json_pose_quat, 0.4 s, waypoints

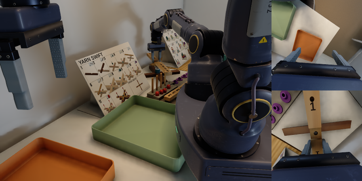R 273 -798 96, 0 1 -100, 95 32 0, 36. L 419 323 405, 0 0 -100, 0 100 0, 110. Base. Camera 226 628 540, 12 -90 -42, -99 -12 -3
{"right": {"position": [0.273, -0.798, 0.096], "rotation": [0.003, -0.583, -0.812, -0.005], "gripper": 0.036}, "left": {"position": [0.419, 0.323, 0.405], "rotation": [0.001, 0.000, -1.000, 0.000], "gripper": 0.110}, "base": [0.000, 0.000, 0.000]}

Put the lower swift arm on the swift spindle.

{"right": {"position": [0.273, -0.798, 0.093], "rotation": [0.004, -0.583, -0.812, -0.005], "gripper": 0.000}}
